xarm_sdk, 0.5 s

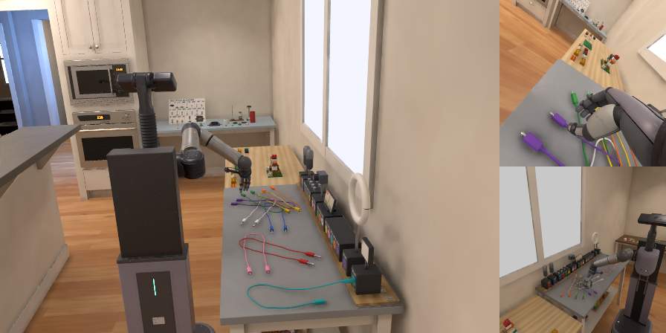R 421 -363 869, 5 18 -98, 96 -28 0, 21, tips 13 22 105, 18 56 105, 3 56 105, -11 56 102. Base. Camera -1514 -333 1582, 96 -4 -29, -5 -100 -4
arm.set_servo_cartesian([420.6, -363.3, 869.4, -180.0, -11.1, 73.5])
arm.set_gripper_position(222)
arm.move_thumb(12.6, 22.5, 104.6)
arm.move_index(17.9, 55.8, 105.4)
arm.move_middle(3.3, 56.5, 105.0)
arm.move_ring(-10.7, 56.5, 102.0)
base.move(0.0, 0.0, 0.0)

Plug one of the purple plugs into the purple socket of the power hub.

arm.set_servo_cartesian([422.0, -363.0, 864.5, -180.0, -11.1, 74.2])
arm.set_gripper_position(224)
arm.move_thumb(12.6, 22.1, 104.4)
arm.move_index(17.9, 56.1, 105.9)
arm.move_middle(3.2, 56.5, 105.0)
arm.move_ring(-11.1, 56.4, 102.4)
base.move(-0.2, -0.1, 0.0)
